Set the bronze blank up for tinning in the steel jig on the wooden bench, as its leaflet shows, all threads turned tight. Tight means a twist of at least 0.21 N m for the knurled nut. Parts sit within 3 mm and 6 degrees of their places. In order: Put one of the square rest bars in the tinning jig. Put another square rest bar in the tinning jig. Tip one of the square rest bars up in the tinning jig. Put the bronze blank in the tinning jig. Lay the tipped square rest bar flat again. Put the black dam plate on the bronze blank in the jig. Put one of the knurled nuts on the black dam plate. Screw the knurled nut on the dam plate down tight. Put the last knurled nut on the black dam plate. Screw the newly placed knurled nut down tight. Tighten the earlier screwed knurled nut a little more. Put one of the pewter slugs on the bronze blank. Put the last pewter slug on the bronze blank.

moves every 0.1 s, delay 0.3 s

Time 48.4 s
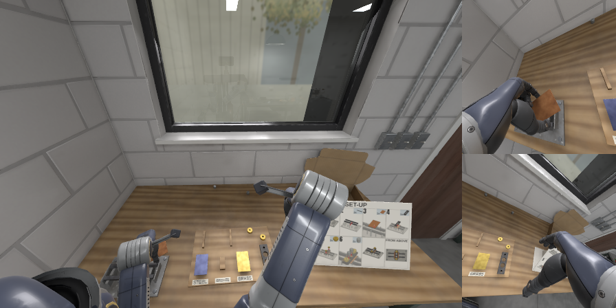C530 R543600328500600500531500595096t515488623i521606624m504606625r487607622l472604602e499600261 L422656331499600503563502423035t515488624i515420625m507457571r490459564l479460557e460639242

L461501496500462500500
L463505496500463500500
L471520496499471500500
L480533496499480501500
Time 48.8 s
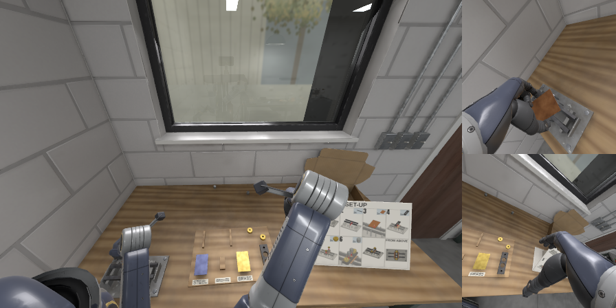C530 R543600328500600500531500595096t515488623i521606624m504606625r487607622l472604602e499600261 L404656329498600501595502470035t515488624i515420625m507457571r490459564l479460557e454641254

L490531497500490501500
L498522498
L501511499
hold
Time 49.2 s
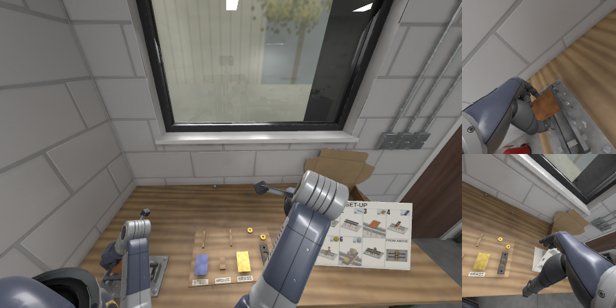C530 R543600328500600500531500595096t515488623i521606624m504606625r487607622l472604602e499600261 L395666328498600500600502502035t515488624i515420625m507457571r490459564l479460557e452641259

L501499499500500500500
hold
L501501499
L500511499
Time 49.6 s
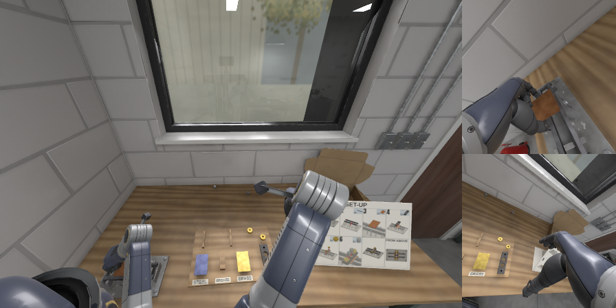C530 R543600328500600500531500595096t515488623i521606624m504606625r487607622l472604602e499600261 L395671328497600500600503503035t515488624i515420625m507457571r490459564l479460557e453641258

L499520499
L499521499
L500516499
L501508499
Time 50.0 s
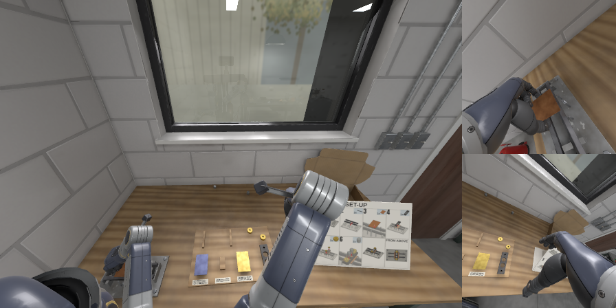C530 R543600328500600500531500595096t515488623i521606624m504606625r487607622l472604602e499600261 L394676328498600500600502503035t515488624i515420625m507457571r490459564l479460557e453641257

hold
hold
hold
L501504499501499500500
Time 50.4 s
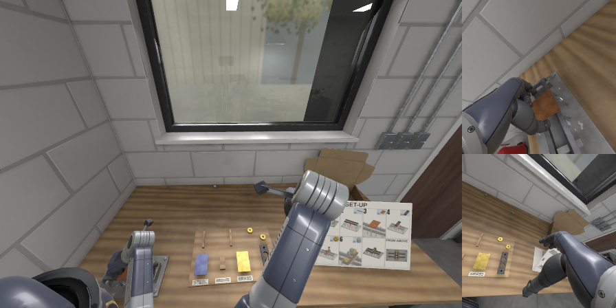C530 R543600328500600500531500595096t515488623i521606624m504606625r487607622l472604602e499600261 L394681328498600500600502503035t515488624i515420625m507457571r490459564l479460557e453641257

L500509499
L500511499
L501510499
L501509499
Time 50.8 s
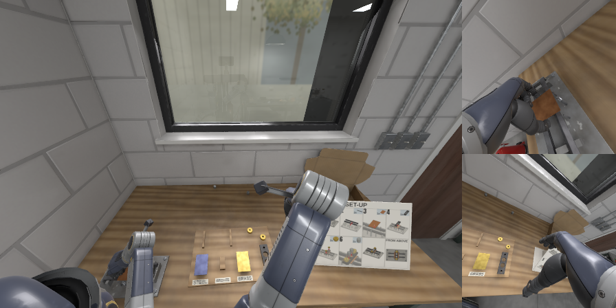C530 R543600328500600500531500595096t515488623i521606624m504606625r487607622l472604602e499600261 L394683328498600500600502504035t515488624i515420625m507457571r490459564l479460557e453641256

L501508499
L501504499
hold
Lt500498500i500503500
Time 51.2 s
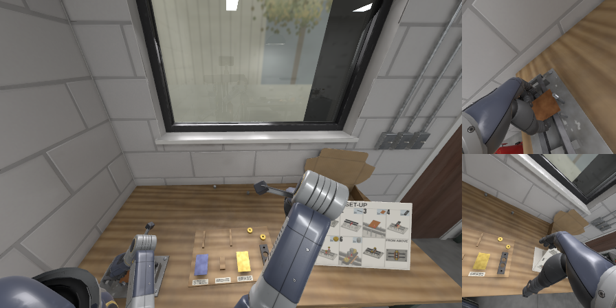C530 R543600328500600500531500595096t515488623i521606624m504606625r487607622l472604602e499600261 L394687329498600500600502503035t515488624i515420625m507457571r490459564l479460557e454641256

hold
L500500499i500502500
Lt500499500i501500500
Lt500501500i500498500
Lt500503500i500497500
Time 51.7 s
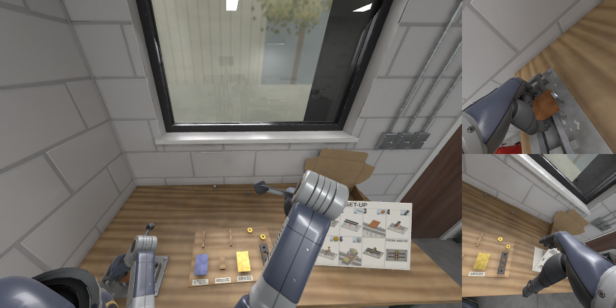C530 R543600328500600500531500595096t515488623i521606624m504606625r487607622l472604602e499600261 L394688329498600500600502503034t515488624i515421625m507457571r490459564l479460557e454641256

Lt500504500i500496500
Lt500505500i500493500
Lt500503500m500500502r500500501l500500501
Lr500500502
L501496499m500500502l500500502
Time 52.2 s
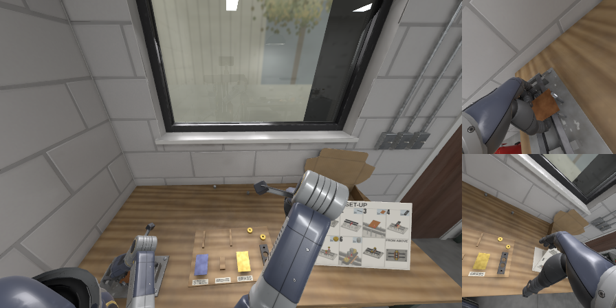C530 R543600328500600500531500595096t515488623i521606624m504606625r487607622l472604602e499600261 L394688329498600500600502504039t515491624i515418625m507457571r490459564l479460557e454641256

L501482498
L503467499500502499500m500500501r500501501
L517461501500511499500
L534464502500521500500
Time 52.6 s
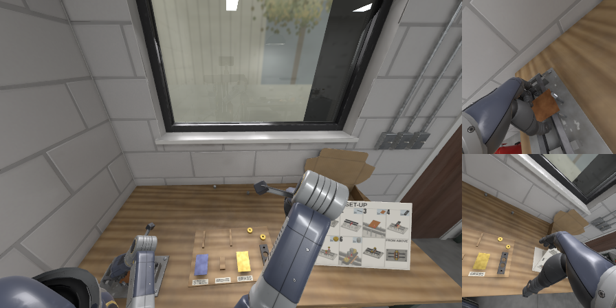C530 R543600328500600500531500595096t515488623i521606624m504606625r487607622l472604602e499600261 L394686328498600500600502503043t515493624i515413625m507457573r490459565l479460559e454641256

L549478502500529500500
L558492504500534500500
L561499505500537500500
L561500505500537500500
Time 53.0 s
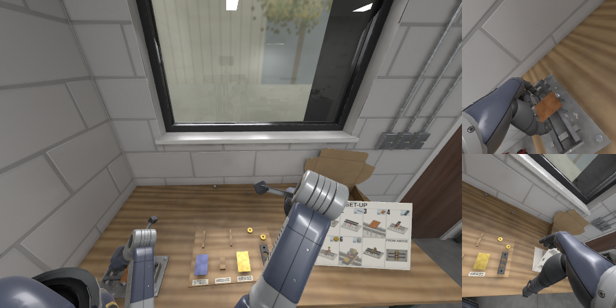C530 R543600328500600500531500595096t515488623i521606624m504606625r487607622l472604602e499600261 L402672329498600501599502487043t515493624i515413625m506457574r490460566l479460560e455641252

L561499505500537500500e505494475
L561499505500537499500
L561499505501537499500
L561499505501537499500
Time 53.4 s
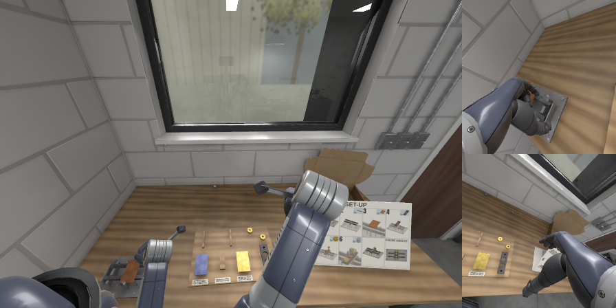C530 R543600328500600500531500595096t515488623i521606624m504606625r487607622l472604602e499600261 L428670332499600501578502437043t515493624i515413625m506457574r490460566l479460560e458639238

L561500505500537500500
L560500506500537500500
L560500506500537499500
L561499506500537499500
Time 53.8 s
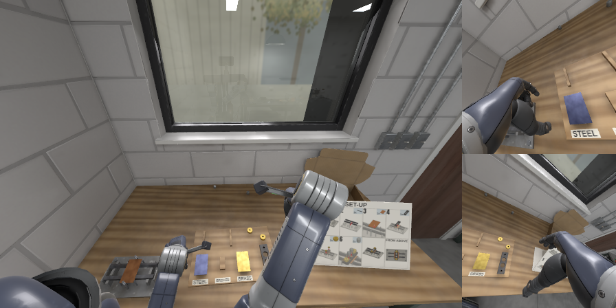C530 R543600328500600500531500595096t515488623i521606624m504606625r487607622l472604602e499600261 L458670335500600502524502403043t515493624i515413625m506457574r490460566l479460560e456637233

L561499505500537499500
L561499505500537499500
L561499506500536500500
L561499506500536500500
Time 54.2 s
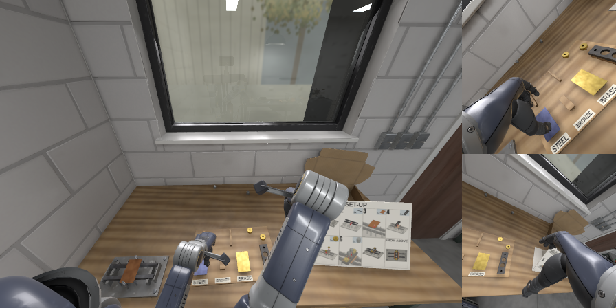C530 R543600328500600500531500595096t515488623i521606624m504606625r487607622l472604602e499600261 L482670337501600501475501403043t515493624i515413625m506457574r490460566l479460560e453639240

L561499506500537499500
L561499505500537499500
L559499505500535499500
L553498505500532500500
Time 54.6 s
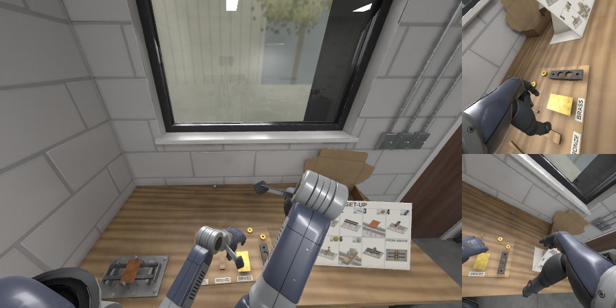C530 R543600328500600500531500595096t515488623i521606624m504606625r487607622l472604602e499600261 L512670340501600501422501437043t515493624i515413625m506457574r490460566l479460560e453640265

L539498504501524500500
L525498503500515499500
L511499501500507499500
hold
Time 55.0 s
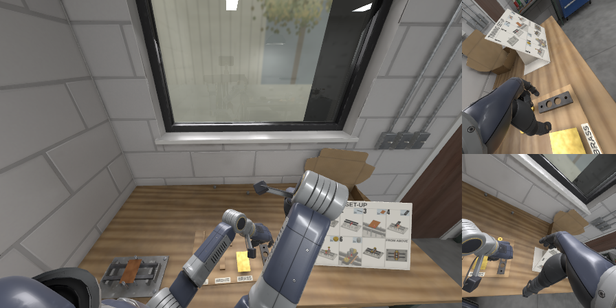C530 R543600328500600500531500595096t515488623i521606624m504606625r487607622l472604602e499600261 L536670342501600500401501484043t515493624i515413625m506457574r490460566l479460560e459634287

L500499499
hold
L498499500500499500500t500496500i500504500
L485500499500495502500t500489500i500512500
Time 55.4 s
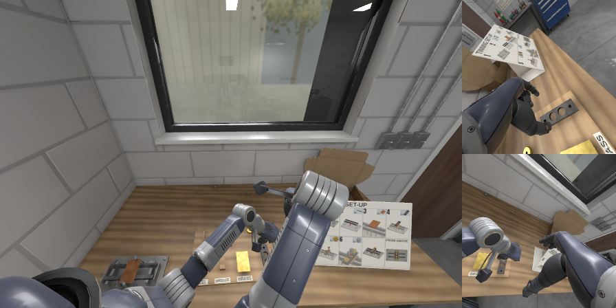C530 R543600328500600500531500595096t515488623i521606624m504606625r487607622l472604602e499600261 L541670343501600500400501494043t515493624i515413625m506457574r490460566l479460560e461632290

L470500498499490504500t500489500
L456500498499485505500t500490500i500512500
L447500499499482506500t500491500i500505500
L444500498498481506500t500492500i500505500
